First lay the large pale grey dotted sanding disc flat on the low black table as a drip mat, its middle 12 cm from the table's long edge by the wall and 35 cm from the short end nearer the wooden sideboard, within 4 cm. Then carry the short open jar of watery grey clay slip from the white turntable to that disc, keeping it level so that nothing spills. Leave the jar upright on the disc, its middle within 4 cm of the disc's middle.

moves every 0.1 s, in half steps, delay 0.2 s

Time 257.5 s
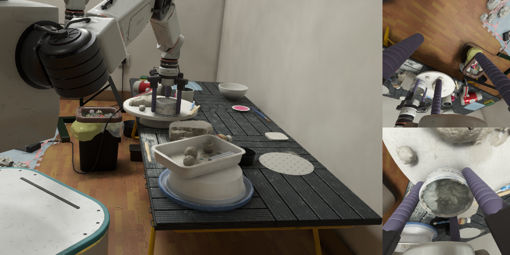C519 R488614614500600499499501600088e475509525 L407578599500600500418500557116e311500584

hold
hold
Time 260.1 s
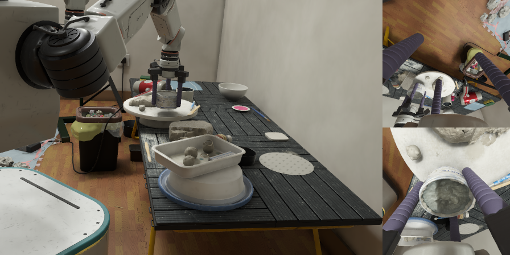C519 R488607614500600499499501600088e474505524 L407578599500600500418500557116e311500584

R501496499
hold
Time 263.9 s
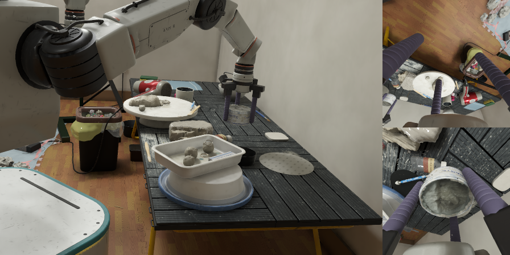C519 R553608588500600499499501600088e506510508 L407578599500600500418500557116e311500584

R542506468
R540506469
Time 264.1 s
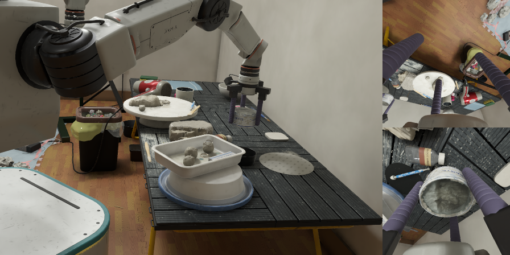C519 R557609585500600499499501600088e509510506 L407578599500600500418500557116e311500584

R539506468
R539508468
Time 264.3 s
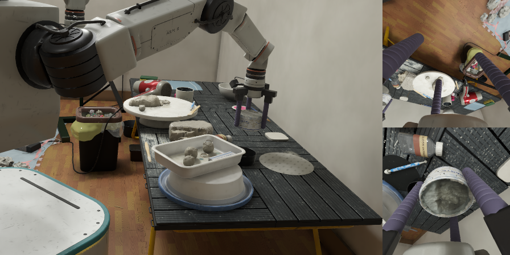C519 R562610581500600499499501600088e511511505 L407578599500600500418500557116e311500584

R539508468 L499498499
R536510468
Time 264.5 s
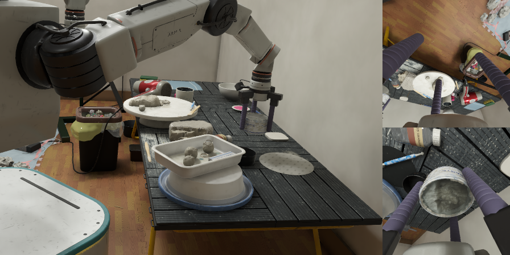C519 R566611578500600499499501600088e513512503 L407578599500600500418500557116e311500584

R533510468
R532512470
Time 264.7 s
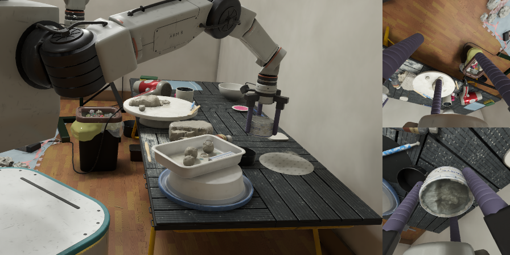C519 R571613575500600499499501600088e515513501 L407578599500600500418500557116e311500584

R531512471
R529510473
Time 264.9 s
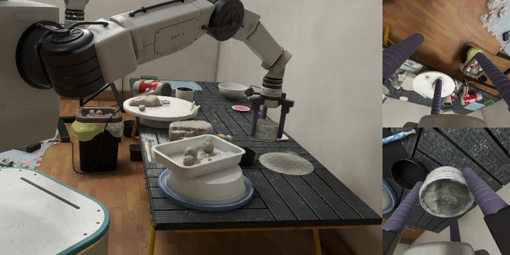C519 R574615571500600499499501600088e517514500 L407578599500600500418500557116e311500584

R525508474501500499500
R522510474
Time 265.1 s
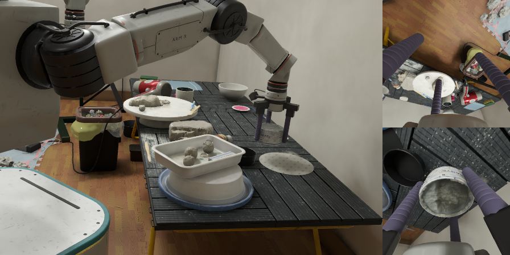C519 R578617568500600499499501600088e519516498 L407578599500600500418500557116e311500584

R521512476
R519512480
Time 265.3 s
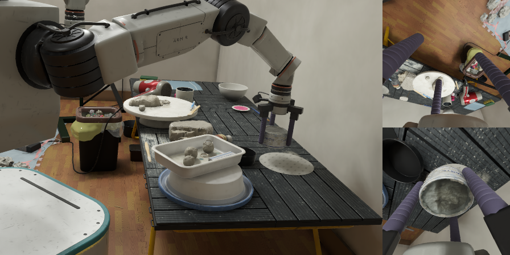C519 R581618565500600500499500600088e520516497 L407578599500600500418500557116e311500584

R518510481
R515510481
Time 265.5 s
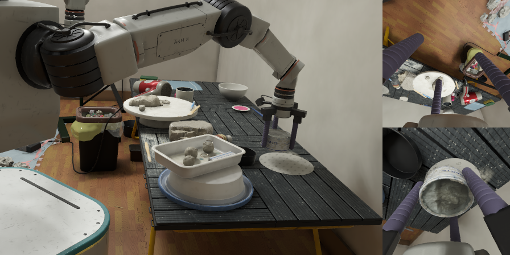C519 R583620563500600500499500600088e521517496 L407578599500600500418500557116e311500584

R512510484
R511512486
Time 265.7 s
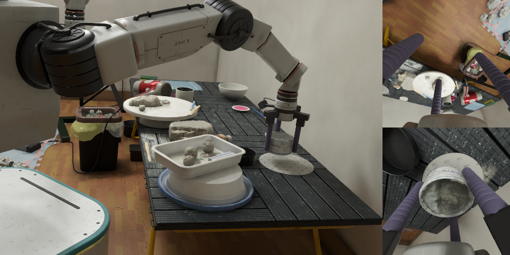C519 R585621561500600500499500600088e522519495 L407578599500600500418500557116e311500584

R510512487
R508510489
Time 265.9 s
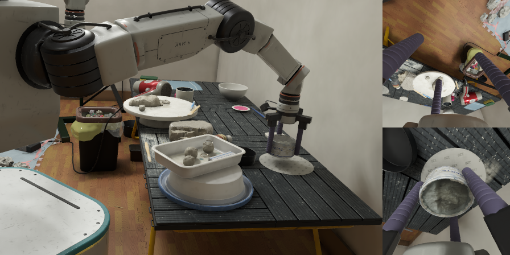C519 R586623560500600500499500600088e523520494 L407578599500600500418500557116e311500584

R505508491
R504510493
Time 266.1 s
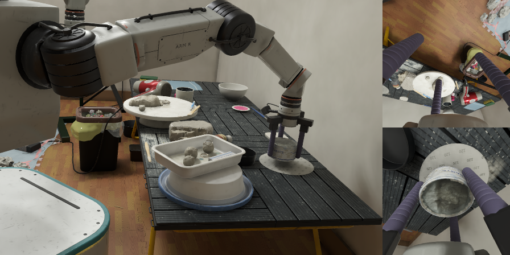C519 R587625558500600500499500600088e524521494 L407578599500600500418500557116e311500584

R503510494
R503510497
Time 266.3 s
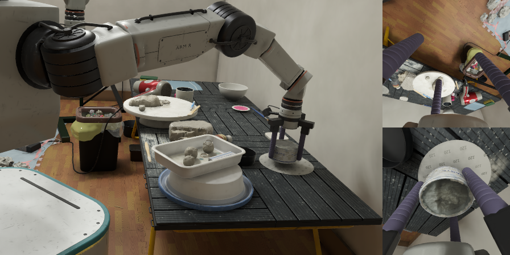C519 R588626557500600500499500600088e524522494 L407578599500600500418500557116e311500584

R501510499
R499508499
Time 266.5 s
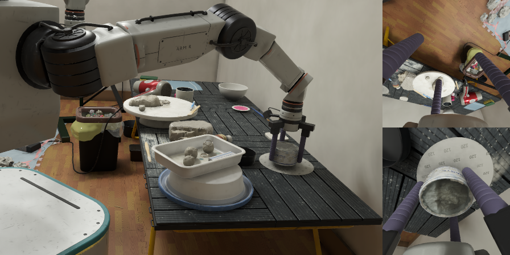C519 R589628557500600500499500600088e524523494 L407578599500600500418500557116e311500584

R499504499
R499504499
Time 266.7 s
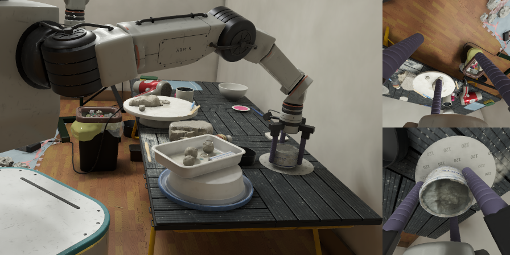C519 R589630557500600500499500600088e525525494 L407578599500600500418500557116e311500584

R499502499
R499500499
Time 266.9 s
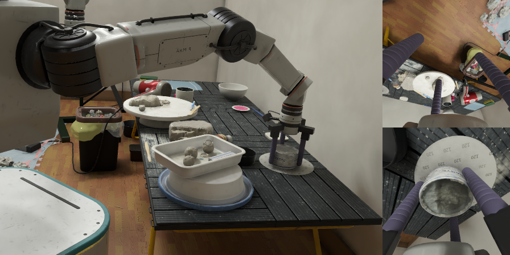C519 R589631557500600500499500600088e525525494 L407578599500600500418500557116e311500584

R499502499
hold
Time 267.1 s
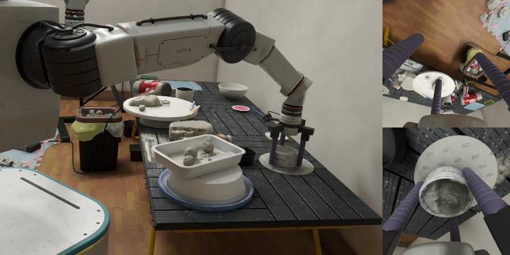C519 R589631557500600500499500600088e525526494 L407578599500600500418500557116e311500584

hold
R499496499
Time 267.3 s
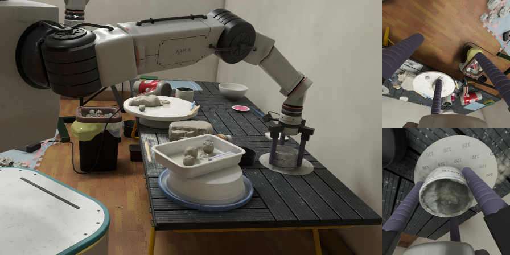C519 R589631557500600500499500600088e525526494 L407578599500600500418500557116e311500584

hold
R499496499500500500500
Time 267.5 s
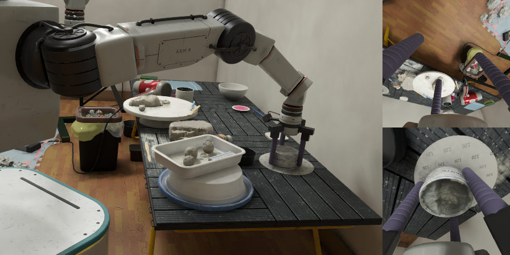C519 R589631557500600500499500600088e525526494 L407578599500600500418500557116e311500584

hold
R500498500500500500522
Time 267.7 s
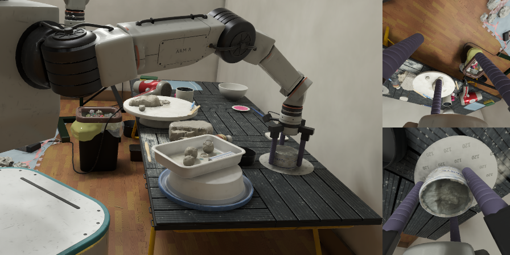C519 R589631557500600500499500600088e525526494 L407578599500600500418500557116e311501584

hold
hold
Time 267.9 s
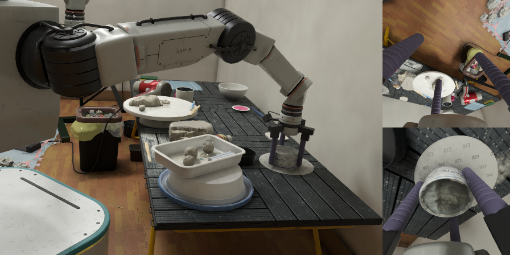C519 R589631557500600500499500600088e525526494 L407578599500600500418500557116e311500584

hold
hold
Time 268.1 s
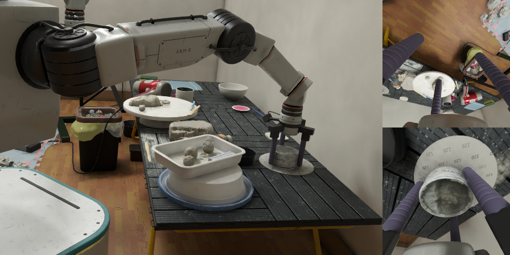C519 R589631557500600500499500600099e525526494 L407578599500600500418500557116e311500584

hold
R499496499
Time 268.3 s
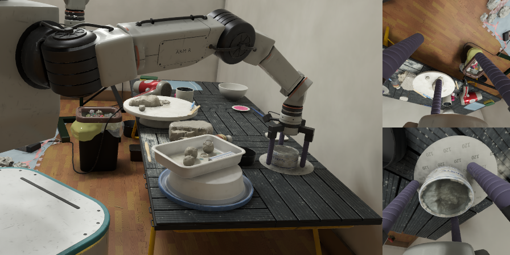C519 R589631557500600499499501600110e525527494 L407578599500600500418500557116e311500584

R499488499
R499472499
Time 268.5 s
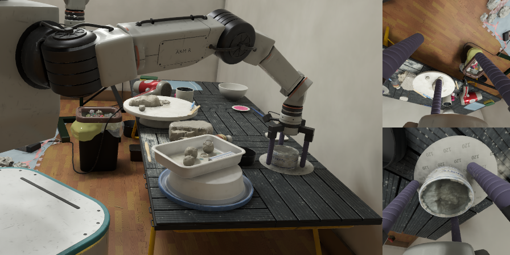C519 R589631557500600499499501600110e525527494 L407578599500600500418500557116e311500584

R499448499
R499428499
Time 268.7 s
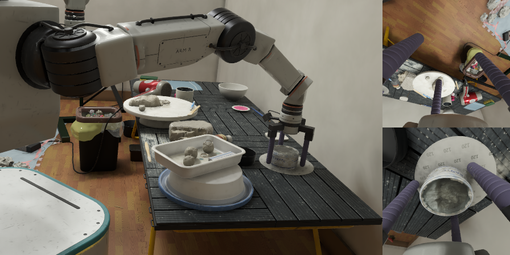C519 R589629557500600499499501600110e524526494 L407578599500600500418500557116e311500584

R499420499
R500424497
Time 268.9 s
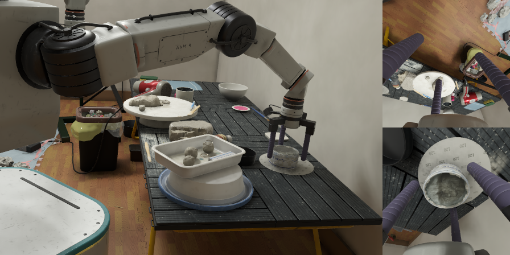C519 R589623557500600500499500600110e524522493 L407578599500600500418500557116e311500584

R500442497
R499464499
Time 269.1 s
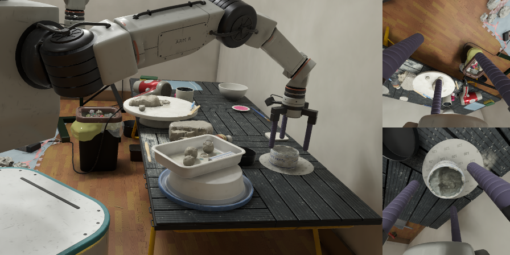C519 R589614557500600500499500600110e524517492 L407578599500600500418500557116e311500584

R499484499
hold
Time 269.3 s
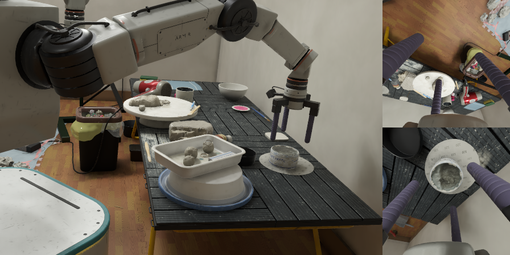C519 R589609557500600500499500600110e523513491 L407578599500600500418500557116e311500584

R499498499
hold
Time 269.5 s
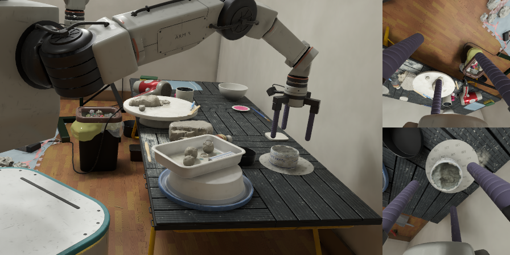C519 R589608557500600500499500600110e523512491 L407578599500600500418500557116e311500584

hold
hold
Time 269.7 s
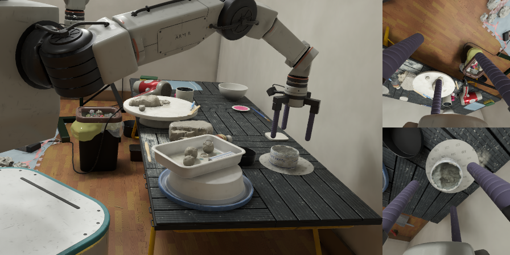C519 R589608557500600499499501600110e523512491 L407578599500600500418500557116e311500584

hold
hold
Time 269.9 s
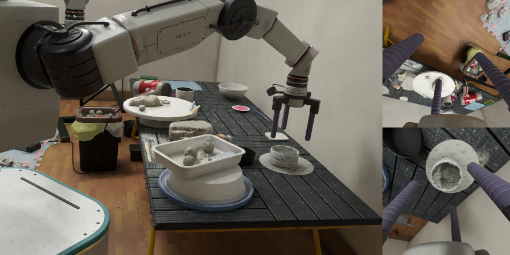C519 R589608557500600499499501600110e523512491 L407578599500600500418500557116e311500584

hold
hold
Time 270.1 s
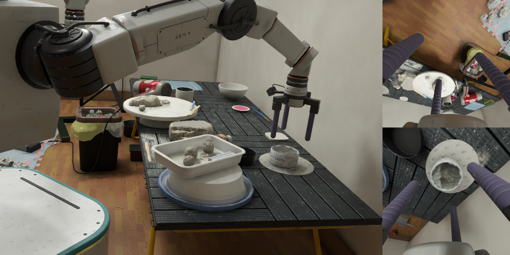C519 R589608557500600499499501600110e523512491 L407578599500600500418500557116e311500584

hold
R499498499
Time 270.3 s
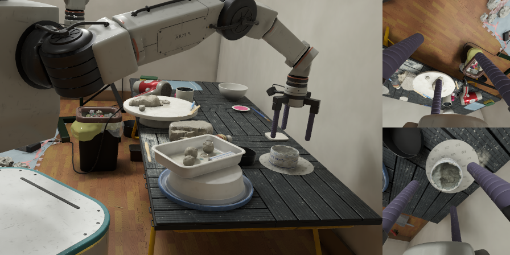C519 R589608557500600499499501600110e523512491 L407578599500600500418500557116e311500584

hold
hold
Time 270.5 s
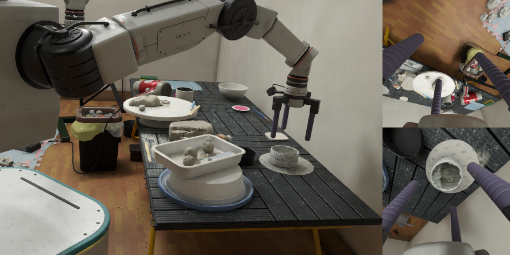C519 R589608557500600499499501600110e523512491 L407578599500600500418500557116e311500584

hold
hold
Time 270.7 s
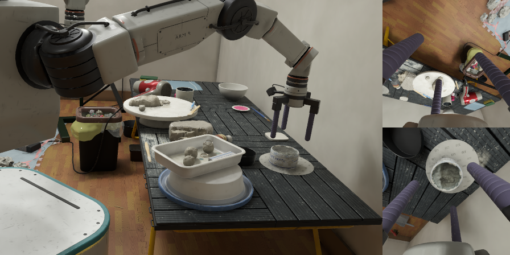C519 R589608557500600499499501600110e523512491 L407578599500600500418500557116e311500584

hold
hold
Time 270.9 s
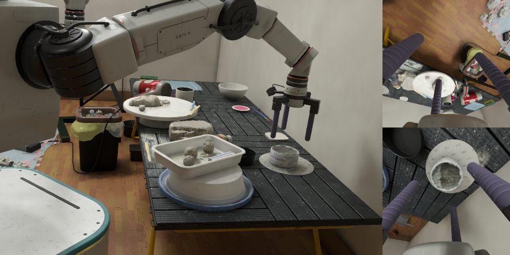C519 R589608557500600499499501600110e523512491 L407578599500600500418500557116e311500584

hold
hold
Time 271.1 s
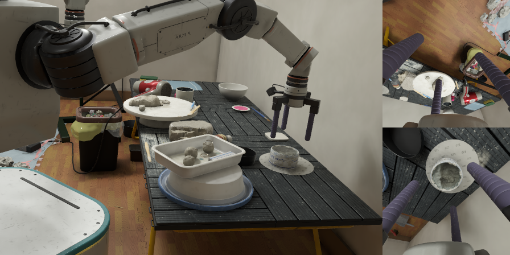C519 R589608557500600499499501600110e523512491 L407578599500600500418500557116e311500584

hold
hold
